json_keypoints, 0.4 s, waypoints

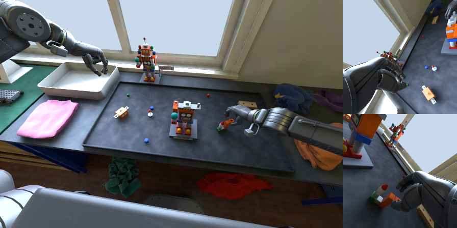R 499 -207 78, 18 11 -98, 84 50 21, 30, tips 13 18 104, 20 61 105, 5 61 105, -9 34 55, -18 33 50. L 495 321 281, 0 0 -100, -87 49 0, 6, tips 13 -30 105, 20 -48 106, 5 -49 105, -8 -34 56, -18 -33 50. Base. Camera 127 11 555, 61 9 -79, 14 -99 0
{"right": {"points": [477.5, -220.2, 195.1, 478.1, -219.7, 72.5, 520.2, -194.5, 83.1], "thumb": [12.6, 18.1, 104.4], "index": [19.8, 60.9, 105.2], "middle": [5.4, 61.0, 105.4], "ring": [-8.6, 34.0, 55.3], "little": [-17.8, 32.9, 50.3]}, "left": {"points": [494.6, 320.6, 400.8, 484.0, 327.1, 280.7, 506.4, 314.4, 280.8], "thumb": [12.8, -30.2, 104.6], "index": [19.7, -48.3, 105.6], "middle": [5.3, -48.8, 105.0], "ring": [-8.1, -34.1, 55.8], "little": [-17.9, -33.2, 50.5]}, "base": [0.0, 0.0, 0.000]}

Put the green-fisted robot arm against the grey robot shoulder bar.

{"right": {"points": [477.5, -220.2, 174.9, 482.3, -217.2, 53.4, 516.0, -197.0, 61.9], "thumb": [12.6, 23.0, 104.4], "index": [19.8, 55.9, 105.2], "middle": [5.4, 55.1, 105.5], "ring": [-8.7, 34.3, 55.3], "little": [-18.1, 33.4, 50.1]}, "left": {"points": [494.8, 320.7, 400.6, 484.4, 327.0, 280.5, 506.5, 314.5, 280.6], "middle": [5.2, -48.1, 105.5], "ring": [-8.2, -34.2, 55.8], "little": [-17.7, -33.1, 50.5]}, "base": [-0.1, 0.0, 0.000]}
